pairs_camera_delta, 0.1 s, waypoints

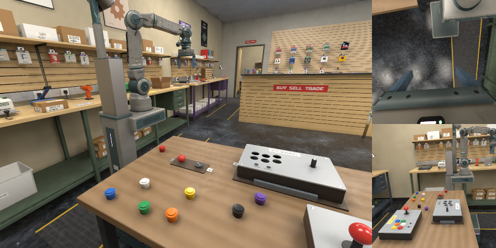R 3 -421 1224, 2 95 31, -85 -14 50, 110. Base. Camera 391, -2 -95 -31

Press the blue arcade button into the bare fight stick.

position x=+2 y=+0 z=+4 rotation rx=-0.1 ry=+0.0 rz=+0.0 | base forward=+53 left=-4 turn_left=-9.6
